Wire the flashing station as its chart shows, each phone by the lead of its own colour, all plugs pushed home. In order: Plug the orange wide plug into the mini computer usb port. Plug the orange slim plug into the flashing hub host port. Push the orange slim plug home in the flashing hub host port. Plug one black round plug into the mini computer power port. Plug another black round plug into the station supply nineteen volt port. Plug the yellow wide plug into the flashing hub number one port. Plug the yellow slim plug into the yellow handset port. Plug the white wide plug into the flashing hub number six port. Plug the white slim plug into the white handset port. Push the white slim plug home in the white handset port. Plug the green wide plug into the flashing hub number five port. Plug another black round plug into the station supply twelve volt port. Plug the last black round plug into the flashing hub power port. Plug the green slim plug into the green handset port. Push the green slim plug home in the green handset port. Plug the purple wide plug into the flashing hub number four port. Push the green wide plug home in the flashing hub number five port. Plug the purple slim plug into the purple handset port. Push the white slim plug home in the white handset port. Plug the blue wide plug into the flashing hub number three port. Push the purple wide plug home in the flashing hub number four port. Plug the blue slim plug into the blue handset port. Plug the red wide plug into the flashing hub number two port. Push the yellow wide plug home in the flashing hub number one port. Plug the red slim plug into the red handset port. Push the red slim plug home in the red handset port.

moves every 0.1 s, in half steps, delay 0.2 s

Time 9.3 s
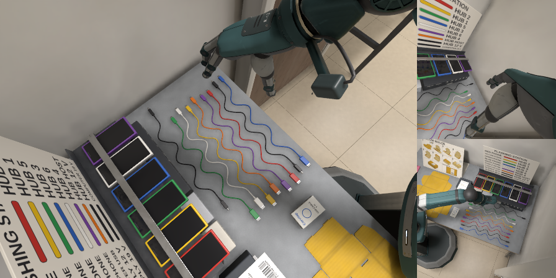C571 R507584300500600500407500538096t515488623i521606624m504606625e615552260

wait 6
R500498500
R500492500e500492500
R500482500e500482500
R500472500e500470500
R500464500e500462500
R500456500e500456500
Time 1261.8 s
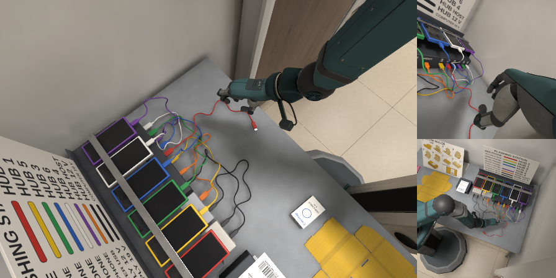C571 R512642318479598506409479535019t517523606i517569608m507544575e570512300

R563566520541462475500t500497500i501497500m500499500
R529600495538458477500t500501500i500497500
R503622476532456480500
R494622469529458482500t501504500i500499500
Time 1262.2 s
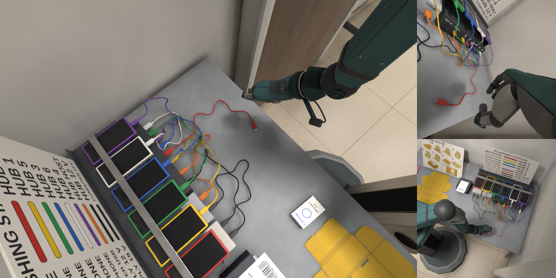C571 R528651325491594532401489506016t517524607i518567607m507544574e571514306

R494578476519472489500t500501499i500498499
R498530488t501502498i501496498m500500498
Rt500500499i500499500m500501500
Rt500502500i500498500m500501499
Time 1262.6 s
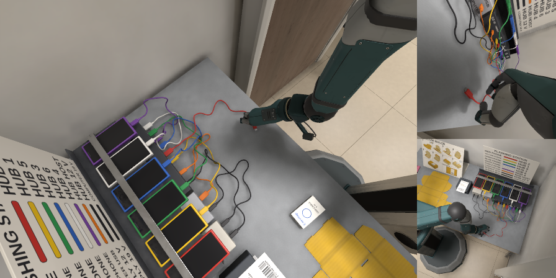C571 R527671321491588546402500480011t517528606i518565607m507543574e560534306

R500500500500500500500t500500501i500502501m500500501
hold
R500500500
hold
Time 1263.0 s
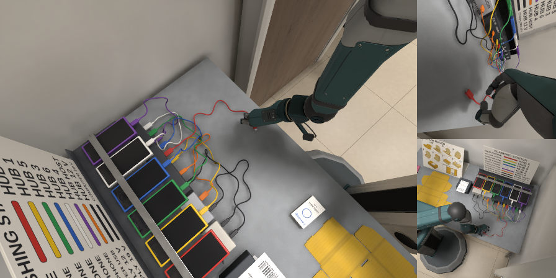C571 R528671321491588546402500480009t517529606i518563607m507544574e560534306

hold
R500516496508492502500
R502530492514486504500
R503536489515486503500
R502530492511488503500
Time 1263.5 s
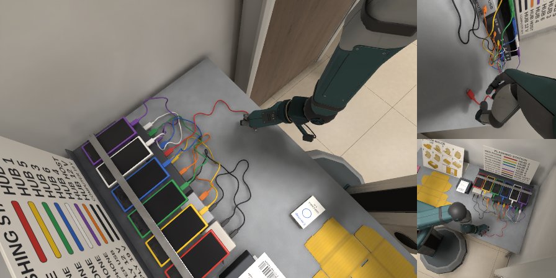C571 R528673320488587549403500477010t517529606i518565608m507543574e560535306

R502524495
R499520498
R498518501
R500516500500500500500
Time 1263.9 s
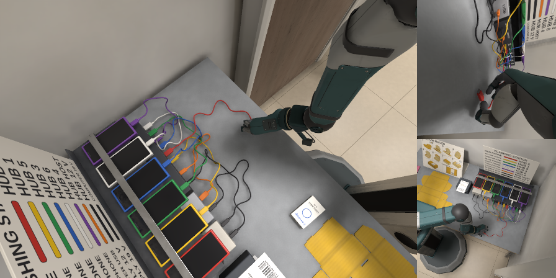C571 R528678319484583553404500470010t517529606i518565608m507543574e557544305

hold
R502504499
Rt500505501i500496501
hold
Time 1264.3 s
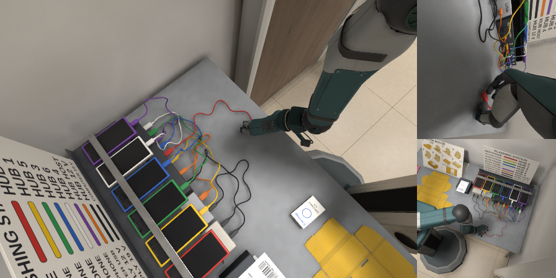C571 R527680319483583553404500470010t517528606i518565607m507543574e557547305

hold
R503506501t501503500i501495500
Ri501495500
hold
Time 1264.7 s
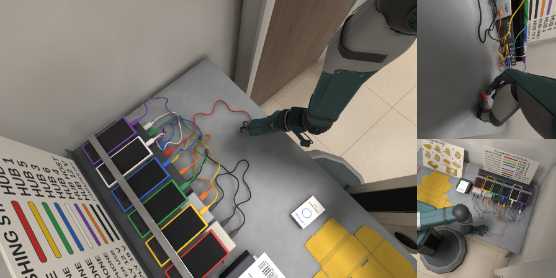C571 R527680319483583553404499470006t517532607i518563608m507543574e557546305

Rt501497500i501495500
Ri500495500
Ri500494500
Rt500500499i500499499
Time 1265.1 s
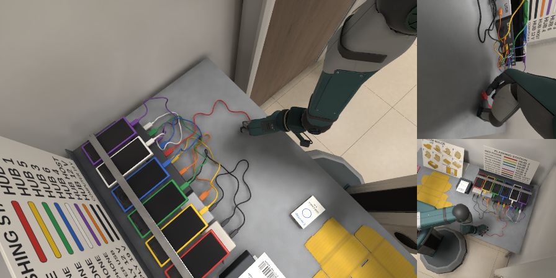C571 R527680319483583553404499470004t517533607i518562608m507543574e557546305

Rt500503499i501497498m500500498
Rt500504499m500500497
hold
Rm500500497
Rm500500497
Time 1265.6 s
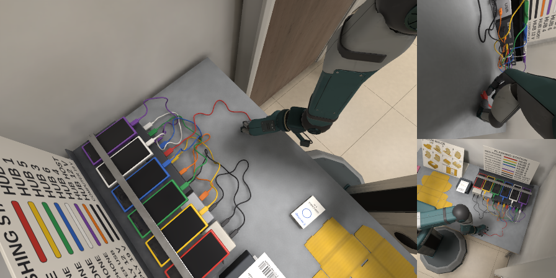C571 R527680319483583553404499471003t517533605i518560607m507543573e557547305

Rm500500497
Rm500500497
R503504501497502499500i500497500m500500497
R495504498484514495500
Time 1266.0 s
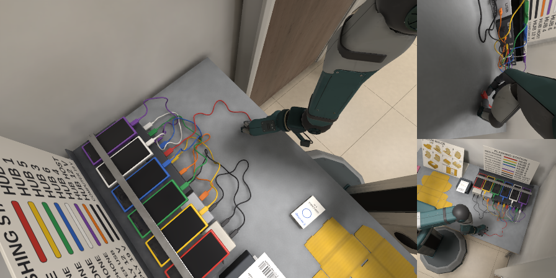C571 R527680319483583553404499470002t517534605i518560607m507543569e557547305

R488502495468526492500
R482502492459534493500
R480502493460538494500
R479502495460542497500
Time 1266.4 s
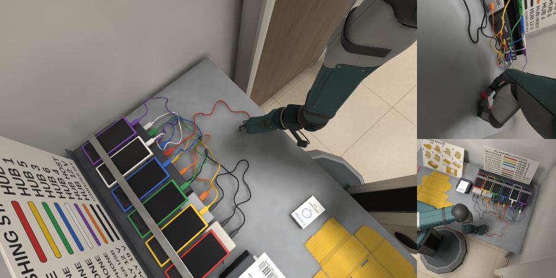C571 R526681318490589545402499479002t517534606i518558607m507543566e557544305

R482502496462544501500
R480502497465544503500m500501500
R480500497466544505500
R480500497468544508500
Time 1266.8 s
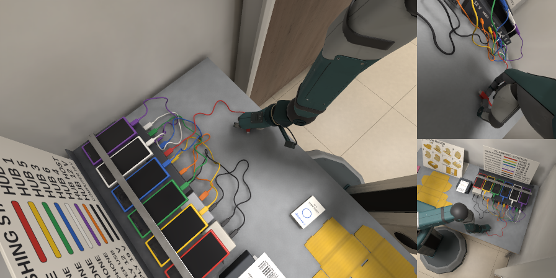C571 R523681316501599517401499512002t517534606i519558607m507543566e558541305

R483500498467544511500t500503499i500498500
R486502499469546515500
R486502499470544516500
R486502499469544519500
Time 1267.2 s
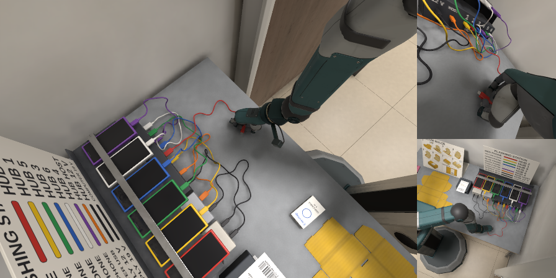C571 R519681314498600497408499538002t518534606i518558607m507544566e558541305

R486502499471542523500
R486502499472540527500
R486502499472538529500
R485504497472536532500
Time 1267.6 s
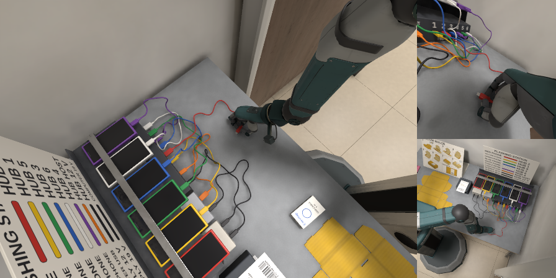C571 R515681313481596478424499565002t517534606i518558608m507544566e557544306

R485504497474534535500
R486506496473530538500
R484506495475528541500i501497498
R483508494477522545500
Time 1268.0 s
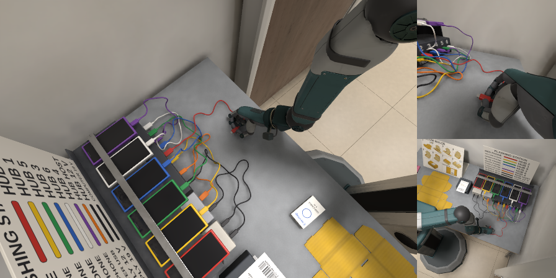C571 R511681312450581469446500584002t517534606i518558608m507544566e556551306

R485508494478518544500
R491506496487512530500i500497499
R494508497493504513500
hold
